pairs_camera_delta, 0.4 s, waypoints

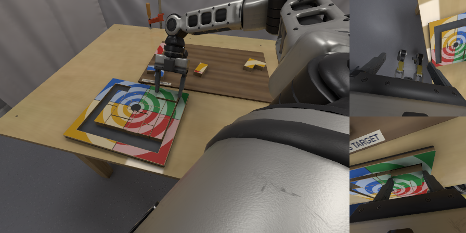R -23 -92 560, -15 90 40, 96 23 -17, 78. L -327 8 151, 0 62 78, 70 -56 45, 110. Base. Head -46 52. Camera 1192, 0 -62 -78

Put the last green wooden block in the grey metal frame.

R: position x=+1 y=+2 z=+4 grip=-10 | base forward=+0 left=+0 turn_left=+0.0 | head pan=+0.1 tilt=+0.0
